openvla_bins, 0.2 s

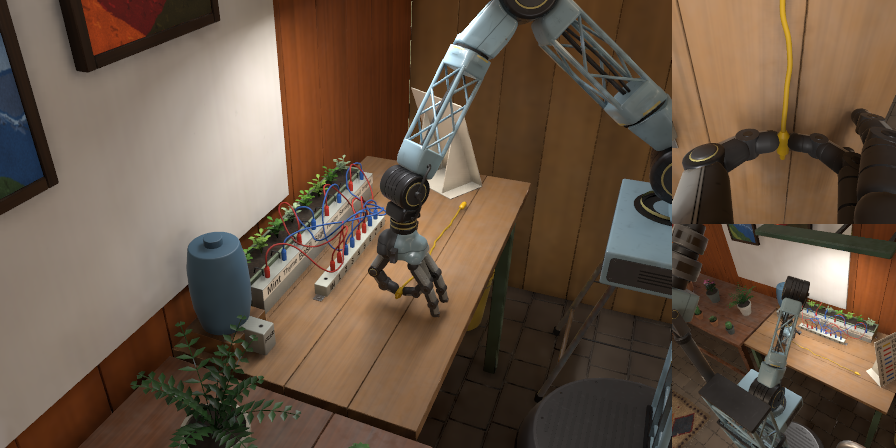R 154 163 1494, 2 88 48, 90 19 -38, 8, tips 0 -18 157, 30 96 176, 0 14 158, -30 94 177. Base. Camera 1750, -3 -86 -51

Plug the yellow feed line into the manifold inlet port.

127 116 121 136 126 123 0 128 128 128 128 128 128 128 128 128 128 128 128 128 128 128
